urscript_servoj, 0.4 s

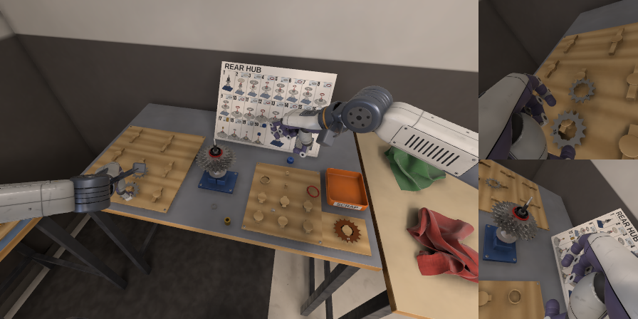R joints 81 35 -81 96 83 -46 1, 590 -3 198, 11 18 -98, 48 85 21, 30, tips 16 16 107, 16 78 108, 6 43 74, -10 40 66, -22 39 60. L joints 76 87 -109 125 13 -65 117, 461 449 58, 27 3 -96, -68 -70 -21, 38, tips 15 -10 114, 15 -83 116, 6 -44 74, -10 -40 66, -21 -39 60. Torso joints 708. Base. Head 13 45. Camera 129 17 596, 68 16 -71, 23 -97 0
servoj([1.4151, 0.6033, -1.4062, 1.6773, 1.4424, -0.8016, 0.0087]) # right
rq_move(176) # right
set_thumb([0.016, 0.016, 0.107]) # right
set_index([0.016, 0.078, 0.108]) # right
set_middle([0.006, 0.043, 0.074]) # right
set_ring([-0.010, 0.040, 0.066]) # right
set_little([-0.022, 0.039, 0.060]) # right
servoj([1.3334, 1.5107, -1.9090, 2.1794, 0.2248, -1.1393, 2.0465]) # left
rq_move(153) # left
set_thumb([0.015, -0.010, 0.114]) # left
set_index([0.015, -0.083, 0.116]) # left
set_middle([0.006, -0.044, 0.074]) # left
set_ring([-0.010, -0.040, 0.066]) # left
set_little([-0.021, -0.039, 0.060]) # left
set_torso([0.708])
set_base([0.000, 0.000, 0.0000])
set_head([0.2288, 0.7921])

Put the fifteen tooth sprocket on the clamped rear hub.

set_middle([0.006, 0.044, 0.073]) # right
set_ring([-0.010, 0.041, 0.066]) # right
set_little([-0.021, 0.039, 0.059]) # right
servoj([1.2715, 1.5274, -1.9393, 2.0387, 0.1154, -0.8425, 2.0264]) # left
set_base([0.000, 0.000, 0.0002])
